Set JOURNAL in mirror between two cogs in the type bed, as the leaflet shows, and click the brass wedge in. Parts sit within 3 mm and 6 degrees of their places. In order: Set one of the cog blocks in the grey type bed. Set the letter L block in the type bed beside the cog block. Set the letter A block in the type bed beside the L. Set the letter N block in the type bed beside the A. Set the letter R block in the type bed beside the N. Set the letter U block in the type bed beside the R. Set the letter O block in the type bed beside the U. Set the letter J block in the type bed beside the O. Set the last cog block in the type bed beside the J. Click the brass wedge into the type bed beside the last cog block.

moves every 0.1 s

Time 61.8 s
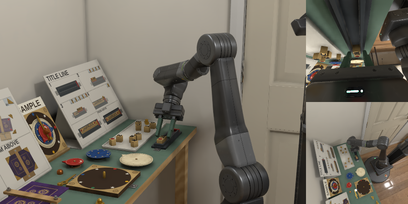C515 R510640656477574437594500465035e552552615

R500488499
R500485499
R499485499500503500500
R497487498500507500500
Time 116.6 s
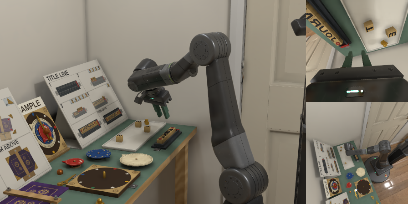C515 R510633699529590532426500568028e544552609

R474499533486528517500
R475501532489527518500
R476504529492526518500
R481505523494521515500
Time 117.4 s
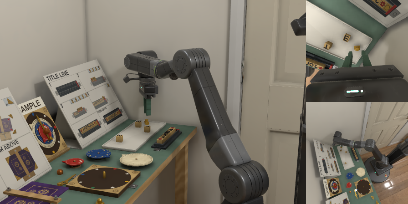C515 R494636718501600500477500597028e534567635

R500499500500500501500
hold
hold
hold
hold
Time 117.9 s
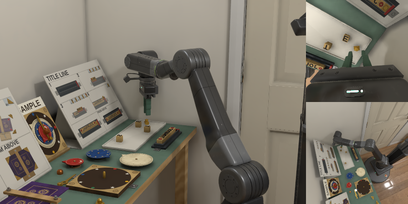C515 R494636718500600500477500597028e534567635

R501503499
R501507498
R501511499
R501513499
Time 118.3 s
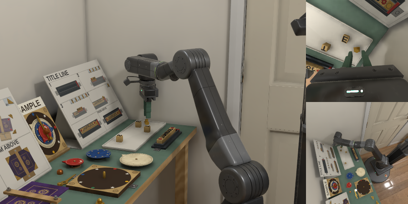C515 R494640718500600500477500597028e534567635

R501512499
R500509499
R501506499
R501502499
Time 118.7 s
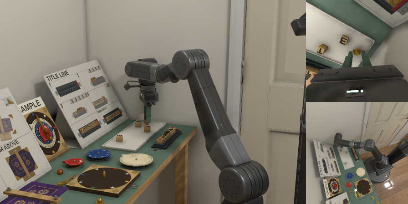C515 R494644718500600500477500597028e533568636

hold
R500499499500500500472
hold
hold
hold
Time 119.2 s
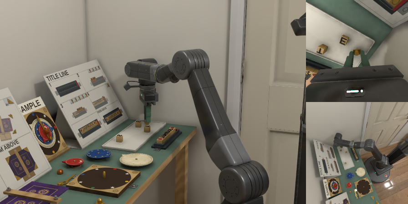C515 R494644718500600500477500597013e533568636

hold
hold
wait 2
R501495499
R501490499
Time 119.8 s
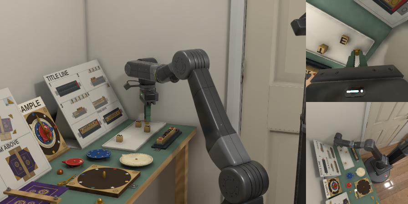C515 R494643718500600500477500597012e533568636

R501484499
R501481498500499500500
R503481496501497500500
R506485492500494500500
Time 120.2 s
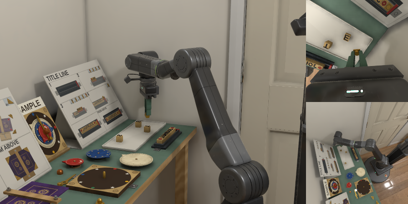C515 R495636717500600500473500596012e534566634

R515489483500485500500
R524493474500476500500
R531496465500469500500
R535499462500465500500
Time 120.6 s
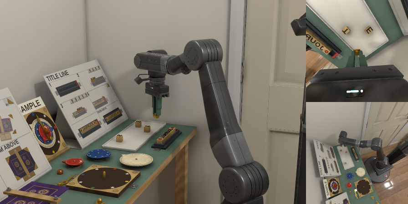C515 R506634705500600500438499578012e542558624

R535501462500465500500
R533503464500467499500
R527504470500472499500
R520504478500479500500
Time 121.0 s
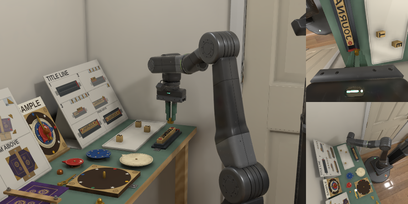C515 R520635691500600501409499542012e553550610

R512503486499488500500
R505501493499495500500
R501500497500498499500
hold
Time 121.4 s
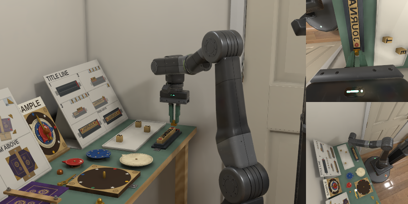C515 R522636689500600500406500534012e555549607

hold
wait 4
R500504500
R500509500
R501511500
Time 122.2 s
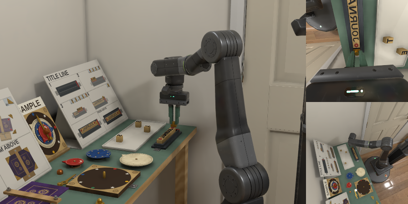C515 R522638689500600500406500535012e555549608

R501510499
R500508499
R500507499
R500506499
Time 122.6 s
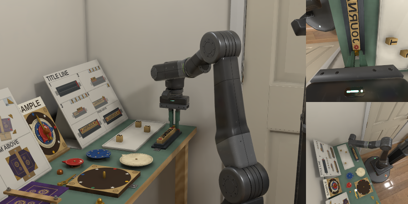C515 R522642689500600500406500535012e554549609

R500506499
R500506499
R500508499
R500509499
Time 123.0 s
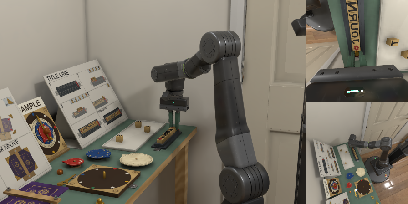C515 R522643689500600500406500535012e554550609

R500509499500500500500
R500506499
R500502499
R500498499
R500495499
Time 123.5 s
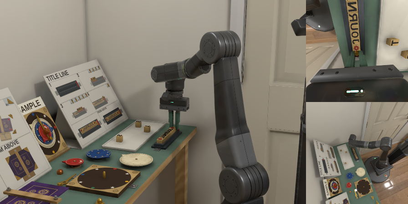C515 R522643689500600500406500535012e554550609

hold
hold
R500496499
R500498499500500500524
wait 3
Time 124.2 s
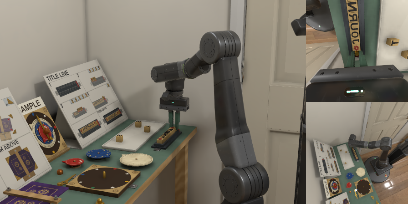C515 R522643689500600500406500534020e554549609

hold
hold
R501500499
R501497499
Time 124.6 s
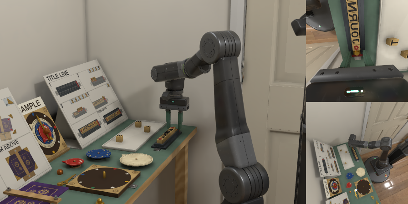C515 R522643689500600500406500534036e554549609

R500492499
R500487499
R500485499
R501489498502500500500
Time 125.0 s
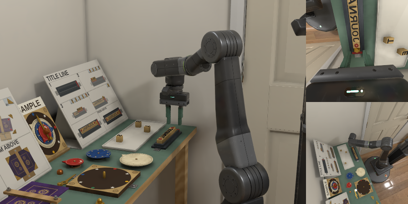C515 R522638689500600501406500535036e555549608

R501493497505500499500
R502489494510500496500
R504482491516500493500
R505477489522500492500
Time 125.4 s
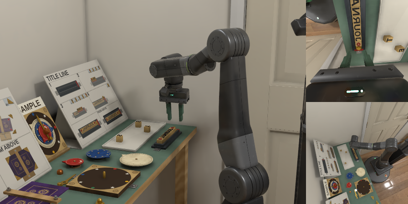C515 R523632686507598520406500535036e559547599

R506475488525500491500
R506475488524500491500
R505477488523500491500
R504481491519500493500
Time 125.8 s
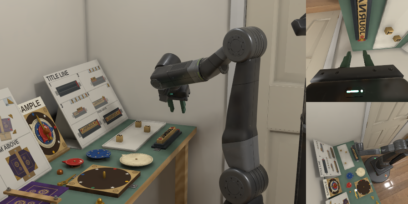C515 R525621681519583553406500534036e569544585

R503486493514500495500
R502492496508500497500
R501496498504500498500
hold
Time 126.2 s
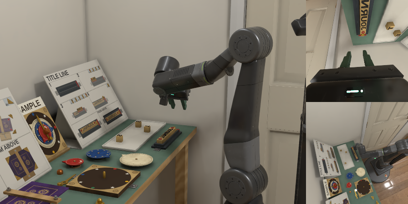C515 R526618680523575562406500535036e572544581

hold
hold
hold
hold
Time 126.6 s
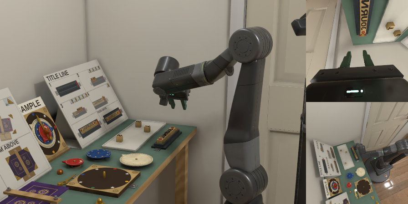C515 R526618680523575562406500535036e572544581

hold
hold
hold
hold
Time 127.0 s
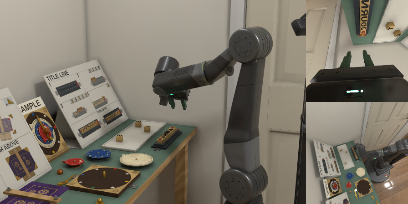C515 R526618680523575562406500535036e572544581

done
